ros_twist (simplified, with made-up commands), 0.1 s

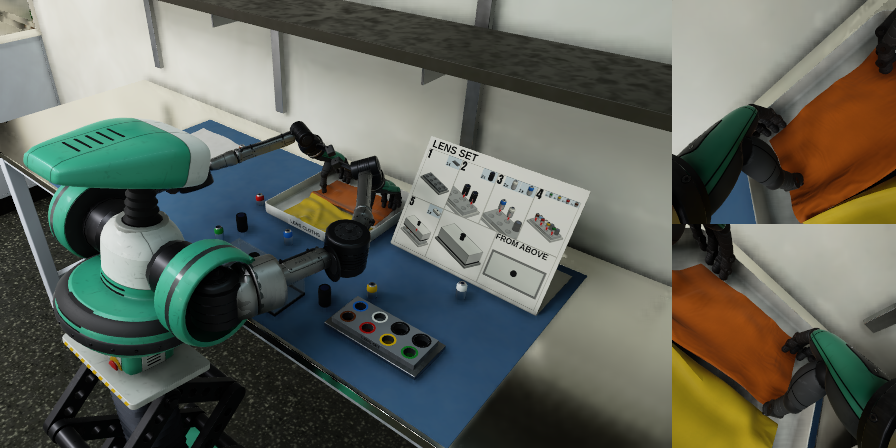R 725 -77 20, 1 3 -100, 99 12 1, 86, tips 15 -5 124, 21 92 125, 4 99 125, -13 93 122, -27 94 108. L 763 118 19, 0 -5 -100, -99 12 -1, 76, tips 15 -1 124, 21 -92 125, 4 -92 125, -13 -93 122, -28 -94 107. Base. Camera -394 -919 906, 62 56 -55, 67 -75 0

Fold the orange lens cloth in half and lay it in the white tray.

right_twist: {linear: {x: -0.009, y: 0.001, z: -0.001}, angular: {x: 0.00, y: 0.00, z: 0.00}}
right_gripper: {position: 0.091}
right_thumb: {thumb_x: -0.001, thumb_y: -0.024, thumb_z: -0.001}
right_index: {index_x: 0.000, index_y: 0.022, index_z: -0.002}
right_middle: {middle_x: 0.000, middle_y: 0.033, middle_z: -0.002}
right_ring: {ring_x: 0.000, ring_y: 0.033, ring_z: 0.000}
right_little: {little_x: -0.001, little_y: 0.015, little_z: -0.003}
left_twist: {linear: {x: 0.000, y: 0.000, z: 0.000}, angular: {x: 0.00, y: 0.00, z: 0.00}}
left_gripper: {position: 0.076}
left_thumb: {thumb_x: 0.000, thumb_y: 0.000, thumb_z: 0.000}
left_index: {index_x: 0.000, index_y: 0.000, index_z: 0.000}
left_middle: {middle_x: 0.000, middle_y: 0.000, middle_z: 0.000}
left_ring: {ring_x: 0.000, ring_y: 0.000, ring_z: 0.000}
left_little: {little_x: 0.000, little_y: 0.000, little_z: 0.000}
cmd_vel: {linear: {x: 0.000, y: 0.000}, angular: {z: 0.00}}
